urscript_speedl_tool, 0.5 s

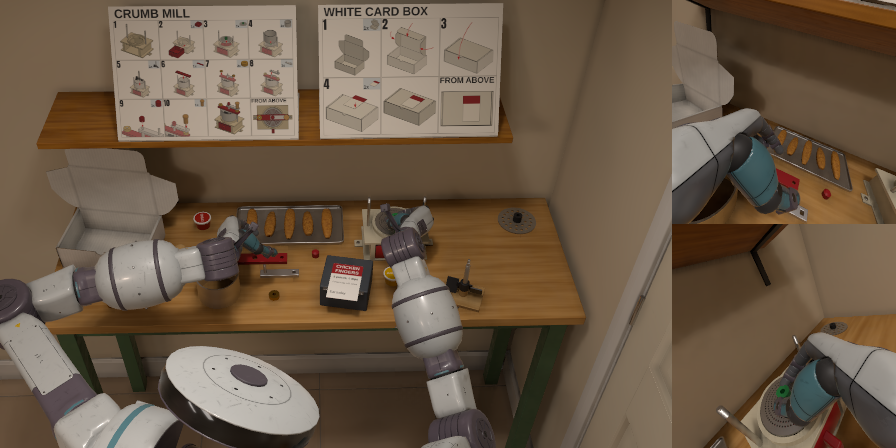R 170 1362 1451, -40 58 71, 87 1 49, 7, tips 21 38 153, 24 75 155, 9 55 79. L -177 1329 1327, 58 70 41, 58 0 -81, 42, tips 21 -15 153, 21 -100 155, 8 -55 93. Base. Camera 2303, 0 69 72, 100 -1 0

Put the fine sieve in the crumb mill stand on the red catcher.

speedl(in_tool([-0.017, 0.002, 0.012, 0.00, 0.00, 0.00]), a=5) # right
rq_move(255) # right
set_thumb([0.002, -0.001, -0.001]) # right
set_index([0.000, 0.000, 0.000]) # right
set_middle([0.000, 0.000, 0.000]) # right
speedl(in_tool([0.000, 0.000, 0.000, 0.00, 0.00, 0.00]), a=5) # left
rq_move(166) # left
set_thumb([0.000, 0.000, 0.000]) # left
set_index([0.000, 0.000, 0.000]) # left
set_middle([0.000, 0.000, 0.000]) # left
set_base([0.000, 0.000, 0.000])
